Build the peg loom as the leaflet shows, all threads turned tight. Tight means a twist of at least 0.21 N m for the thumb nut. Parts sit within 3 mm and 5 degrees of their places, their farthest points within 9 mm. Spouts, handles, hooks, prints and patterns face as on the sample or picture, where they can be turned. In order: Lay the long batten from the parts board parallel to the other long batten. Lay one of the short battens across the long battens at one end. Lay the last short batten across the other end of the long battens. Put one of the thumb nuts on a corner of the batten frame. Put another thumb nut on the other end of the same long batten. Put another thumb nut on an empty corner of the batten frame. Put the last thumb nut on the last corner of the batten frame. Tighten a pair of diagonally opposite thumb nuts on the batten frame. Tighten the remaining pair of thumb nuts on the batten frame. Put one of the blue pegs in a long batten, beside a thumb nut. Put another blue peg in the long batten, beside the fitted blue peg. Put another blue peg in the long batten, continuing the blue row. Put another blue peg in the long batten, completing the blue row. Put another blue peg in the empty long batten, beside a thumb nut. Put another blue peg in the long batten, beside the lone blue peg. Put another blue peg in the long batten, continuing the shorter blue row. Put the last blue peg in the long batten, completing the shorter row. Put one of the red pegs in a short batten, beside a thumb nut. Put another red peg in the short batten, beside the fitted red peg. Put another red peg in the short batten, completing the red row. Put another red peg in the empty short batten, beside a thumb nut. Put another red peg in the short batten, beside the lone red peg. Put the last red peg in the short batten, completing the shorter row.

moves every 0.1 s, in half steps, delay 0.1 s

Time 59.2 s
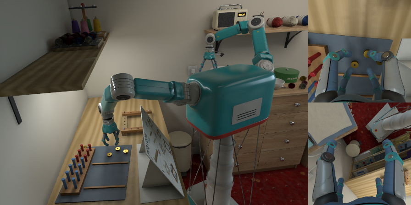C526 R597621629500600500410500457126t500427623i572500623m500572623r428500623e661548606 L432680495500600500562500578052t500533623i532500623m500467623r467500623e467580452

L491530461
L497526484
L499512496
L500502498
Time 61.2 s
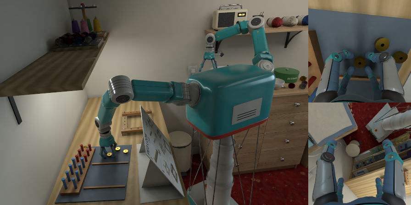C526 R597621629500600500410500457126t500427623i572500623m500572623r428500623e661548606 L430693486500600500562500578040t500527623i527500623m500473623r473500623e464583455

Lt500496500i496500500m500504500r504500500
Lt500496500i496500500m500504500r504500500
Lt500496500i496500500m500504500r504500500
Lt500496500i496500500m500504500r504500500
L502494500t500496500i496500500m500504500r505500500
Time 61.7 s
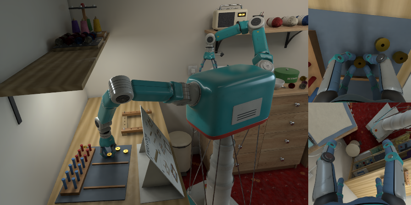C526 R597621629500600500410500457126t500427623i572500623m500572623r428500623e661548606 L430693486500600500562500578028t500520623i521500623m500479623r479500623e464583455

L502482500t500496500i495500500m500505500r505500500
L503466506t500501500i495500500m500500499r505500500
L514454524t500493497i489500495m500512495r511500495
L526448546t500484492i478500487m500523487r522500487
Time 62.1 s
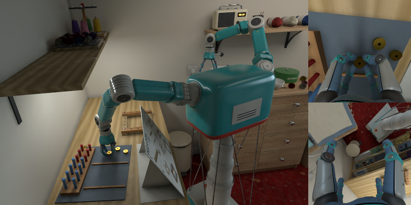C526 R597620629500600500410500457126t500427623i572500623m500572623r428500623e661548606 L430688487500600500562500578025t500519623i519500624m500480623r481500624e465582453

L538458567t500478486i470500478m500530480r530500478
L548474581t500480488i471500480m500529481r529500480
L553488586
L553494586
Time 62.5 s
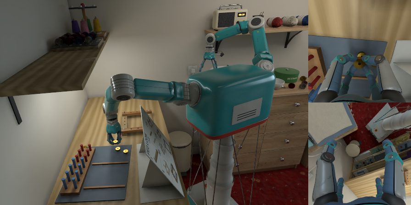C526 R597621629500600500410500457126t500427623i572500623m500572623r428500623e661548606 L439681502500600500562500578020t500516622i517500622m500483622r483500622e466580453

L555496586
L557496586
L560498581
L564498578
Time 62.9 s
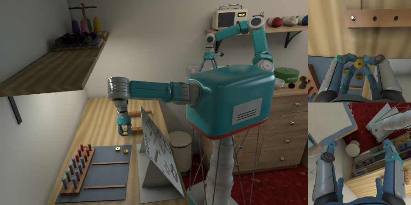C526 R597621629500600500410500457126t500427623i572500623m500572623r428500623e661548606 L451681521500600500562500578020t500516622i517500622m500483622r483500622e460585461

L569498573e474524561
L575496568
L583496559
L589498548
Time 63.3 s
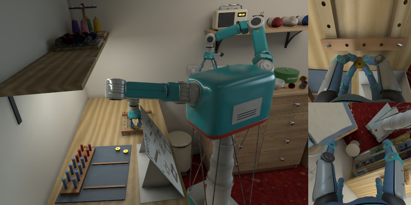C526 R597620630500600500410500457126t500427623i572500623m500572623r428500623e661547606 L466681537500600500562500578020t500516622i517500622m500483622r483500622e455591474

L588496540
L580498531
L563498522
L541496513e500508538
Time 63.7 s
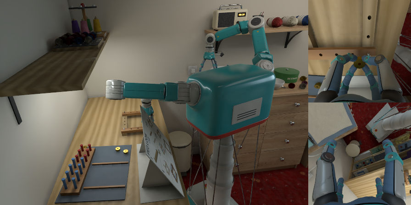C526 R597621630500600500410500457126t500427623i572500623m500572623r428500623e661547606 L484681545500600500562500578020t500516622i517500622m500483622r483500622e452597487

L519496507
hold
L502498498
hold
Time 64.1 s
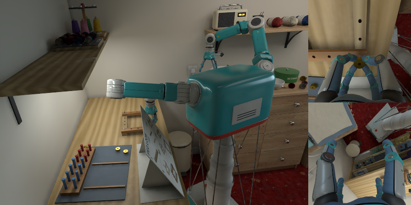C526 R597621629500600500410500457126t500427623i572500623m500572623r428500623e661548606 L488681547500600500562500578020t500516622i517500622m500483622r483500622e452598492

hold
L502500500
L502504502
L502506500
L502508500
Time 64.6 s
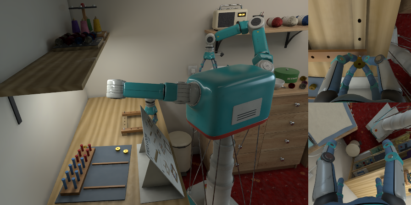C526 R597621629500600500410500457126t500427623i572500623m500572623r428500623e661548606 L488682547500600500562500578020t500516622i517500622m500483622r483500622e452598492

L502508500
L502508498
L500506498
L500506498
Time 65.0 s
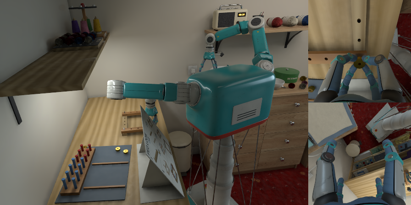C526 R596621630500600500410500457126t500427623i572500623m500572623r428500623e661548606 L489684547500600500562500578020t500516622i517500622m500483622r483500622e451599493

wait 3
Lt500490495i484500492m500515493r516500492
Lt500501500i499500500m500501500r501500500
Lt500502500i501500500m500499500r499500500
L502496500t500502500i502500500m500498500r498500500
L502480500t500503500i503500500m500497500r497500500
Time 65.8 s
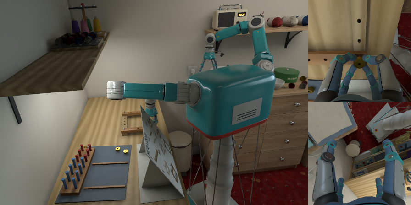C526 R597621629500600500410500457126t500427623i572500623m500572623r428500623e661548606 L489685547500600500562500578024t500518622i519500623m500481623r481500623e451600493

L498462498t500508500i508500500m500492500r492500500
L483450493t500513501i513500500m500487500r487500500
L463450488m500490500
L434468479
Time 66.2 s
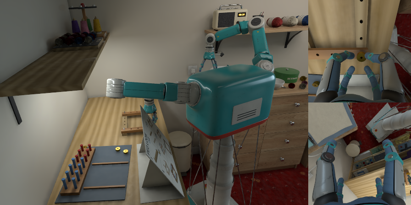C526 R597621630500600500410500457126t500427623i572500623m500572623r428500623e661548606 L486677546500600500562500578043t500528623i528500623m500472623r473500623e452596490

L410486471498502500500t500503500
L400496462498504500500m500499500
L399498456500504500500
L407498443500504500500
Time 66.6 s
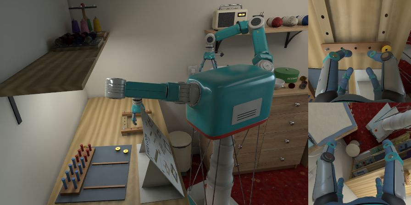C526 R596621629500600500410500457126t500427623i572500623m500572623r428500623e661548606 L467674539500600499564500577051t500532623i533500623m500468623r468500623e454591477

L419498429500504500500
L440498411500504502500
L462498399500504502500
L485496391500504500500
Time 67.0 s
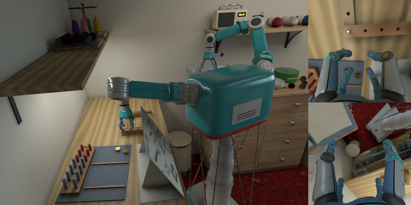C526 R596621630500600500410500457126t500427623i572500623m500572623r428500623e661548606 L451674523500600500566500575051t500533623i533500623m500468623r468500623e459585463

L500498391500504500500
L507500395500504500500e552468438
L511508407500504500500
L509532432
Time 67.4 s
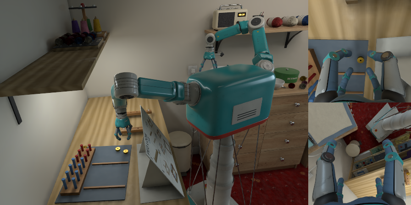C526 R597620629500600500410500457126t500427623i572500623m500572623r428500623e661547606 L451674500500600500568500573051t500533623i533500623m500468623r468500623e471577448

L506554454
L502554477
L501542492
L502522498
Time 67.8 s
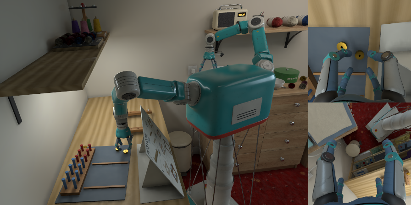C526 R596621630500600500410500457126t500427623i572500623m500572623r428500623e661547606 L452685491500600500568500573051t500533623i533500623m500468623r468500623e472576447

L502506500500502500500
hold
L500496500
L500498500t500496500i496500500m500504500r504500500
L498510500t500495500i495500500r505500500
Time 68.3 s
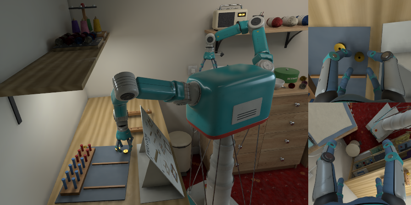C526 R597621629500600500410500457126t500427623i572500623m500572623r428500623e661547606 L452687491500600500569500572051t500533623i533500623m500468623r468500623e470578449

L498524502t500495500i495500500m500504500
L498526502t500495500i495500500m500504500r505500500
L500520500t500495500i495500500m500504500r505500500
L502510498t500495500i495500500m500504500r505500500
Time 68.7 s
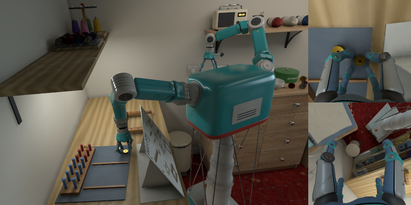C526 R596621629500600500410500457126t500427623i572500623m500572623r428500623e661547606 L452691492500600500569500572041t500527623i528500623m500472623r472500623e467580451

L502502500t500495500i495500500m500504500r505500500
Lt500495500i495500500m500504500r505500500
Lt500495500i495500500m500504500r505500500
Lt500495500i495500500m500504500r505500500
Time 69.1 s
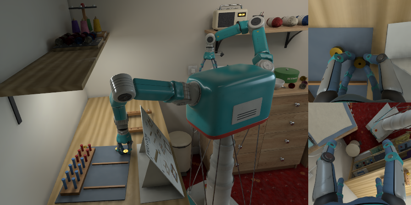C526 R597620629500600500410500457126t500427623i572500623m500572623r428500623e661547606 L452693492500600500569500572031t500521623i522500623m500477623r478500623e466581452

Lt500495500i495500500m500504500r505500500
Lt500499500i494500500m500505500r503500500
L500494498t500496498i493500497m500506498r507500497
L500480500t500487493i481500490m500518491r519500490
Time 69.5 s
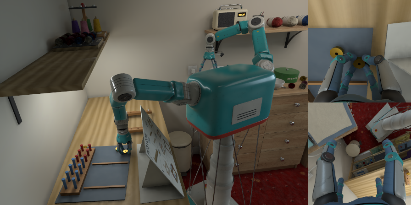C526 R597620629500600500410500457126t500427623i572500623m500572623r428500623e661547606 L452693492500600500569500572024t500517624i519500624m500479624r481500624e466580452

L499464508t500480488i472500481m500528483r529500481
L498452535t500479487i470500479m500530481r531500479
L496450561500498500500m500529481
L496462586
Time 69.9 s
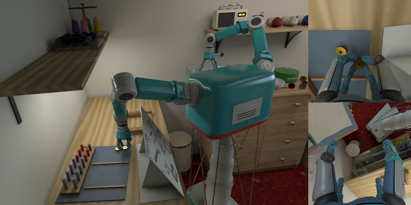C526 R597620629500600500410500457126t500427623i572500623m500572623r428500623e661547606 L452686495500600500569500572020t500515622i516500623m500482623r483500623e468579450

L497476600500498500500r529500480
L500488608500498500500
L504494609500498500500
L512496606500498500500
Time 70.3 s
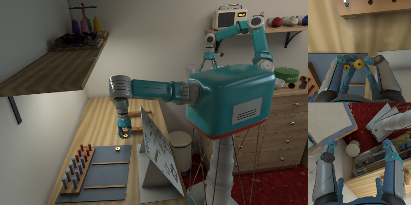C526 R597621629500600500410500457126t500427623i572500623m500572623r428500623e661547606 L451681516500600500568500573020t500515622i516500623m500482622r483500623e461584459

L520498604500496500500
L526498603e472532588
L532498604502498502500e479526591
L536496601502498502500
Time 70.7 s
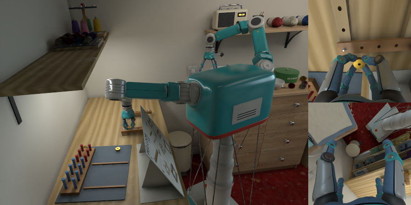C526 R597621629500600500410500457126t500427623i572500623m500572623r428500623e661547606 L455681539500600499566500575020t500515622i516500623m500482622r483500622e454592476

L539496599500496500500
L543496598
L545498598502498500500
L545498598502498500500
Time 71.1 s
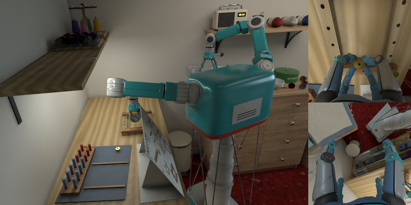C526 R596620629500600500410500457126t500427623i572500623m500572623r428500623e661547606 L463681561500600499565501576020t500515622i516500623m500482622r483500622e452597496

L547496597
L549496595500498502500e527516599
L547496596500496502500e535510598
L546498592e540514591
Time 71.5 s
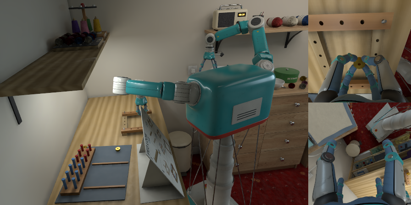C526 R596621630500600500410500457126t500427623i572500623m500572623r428500623e661547606 L473681583500600500564500577020t500515622i516500623m500482622r483500622e456602517

L542498582
L533498561
L521498541
L510496521
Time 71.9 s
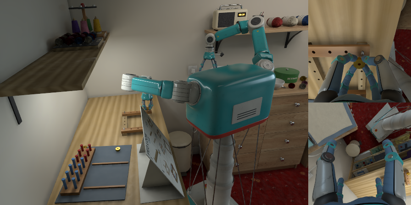C526 R597621630500600500410500457126t500427623i572500623m500572623r428500623e661547606 L481681600500600499563501578020t500515622i516500623m500482622r483500622e464605534

hold
L502496498
hold
hold
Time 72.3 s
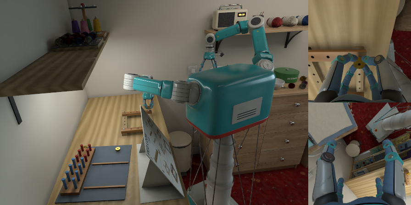C526 R596621629500600500410500457126t500427623i572500623m500572623r428500623e661547606 L483681603500600500563501578020t500515622i516500623m500482622r483500622e466606536

hold
L500496498
L499496496
hold
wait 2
